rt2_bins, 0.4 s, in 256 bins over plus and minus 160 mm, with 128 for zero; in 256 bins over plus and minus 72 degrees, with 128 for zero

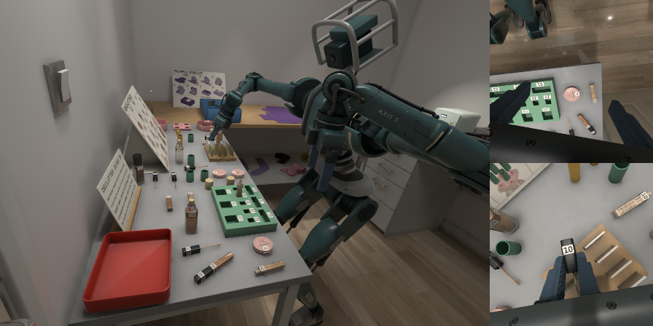R 443 -300 894, 37 -20 -91, -48 -88 -1, 17. L 309 330 1037, 0 0 -100, 34 94 0, 110. Base. Camera 668 782 1305, -31 -84 -43, -95 30 11

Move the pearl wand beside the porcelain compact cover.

0 118 203 126 127 128 163 227 128 128 128 128 128 128 0 128 128 128
